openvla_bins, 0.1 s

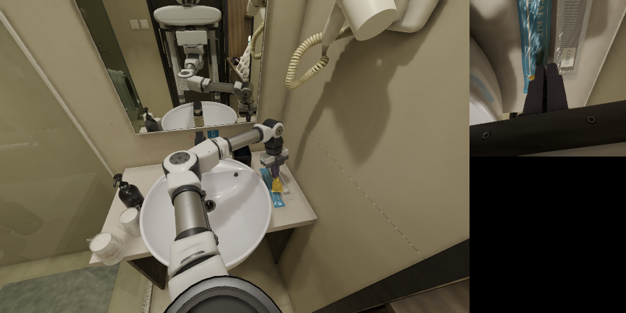R 180 81 763, 17 83 53, 89 -37 29, 2. Base. Camera 649, 0 -74 -67

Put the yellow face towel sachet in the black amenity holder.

119 113 126 141 128 134 0 128 128 128
